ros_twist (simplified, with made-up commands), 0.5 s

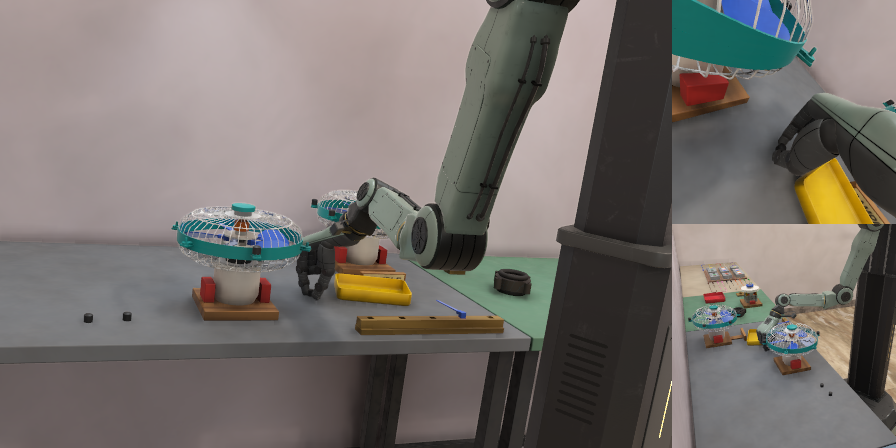R 602 -250 19, 4 0 -100, 100 -5 4, 2, tips 21 42 148, 21 72 151, 8 53 77, -14 51 68. Base. Camera -369 885 466, 62 -76 -20, -75 -65 12

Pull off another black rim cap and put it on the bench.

twist: {linear: {x: 0.001, y: -0.001, z: 0.006}, angular: {x: 0.00, y: 0.00, z: 0.00}}
gripper: {position: 0.016}
thumb: {thumb_x: -0.002, thumb_y: -0.023, thumb_z: 0.001}
index: {index_x: -0.004, index_y: 0.023, index_z: 0.000}
middle: {middle_x: 0.000, middle_y: -0.004, middle_z: 0.008}
ring: {ring_x: 0.000, ring_y: -0.004, ring_z: 0.011}
cmd_vel: {linear: {x: 0.000, y: 0.000}, angular: {z: 0.000}}
